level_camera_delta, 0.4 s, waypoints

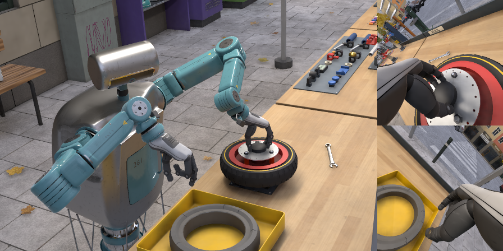R -79 748 1206, 0 100 0, 89 0 -46, 32, tips 16 15 124, 15 79 126, 6 44 74. L 177 883 1609, 1 100 -1, -91 1 -42, 46, tips 12 -13 124, 27 -73 125, 4 -75 125. Base. Camera 1020, -3 44 90, 100 8 0

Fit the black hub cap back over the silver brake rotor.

R501500500500500500499t500500500m500500499 L500496500501500501485t509448480i493532488m500520494 B500500500
